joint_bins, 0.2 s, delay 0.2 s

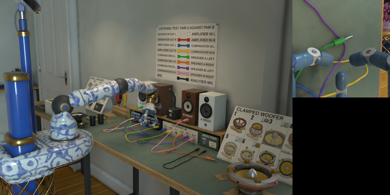R joints 13 73 43 45 126 -110 42, 570 -67 95, -51 -35 -79, -82 49 31, 27, tips 0 -21 133, 19 11 133, -18 11 133. Torso joints 527. Base. Camera -592 -1452 642, 63 75 -20, 77 -64 0

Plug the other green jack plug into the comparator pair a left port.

130 130 128 128 131 130 135 48 128 128 128 128 128 128 128 128 128 128 128 128 128
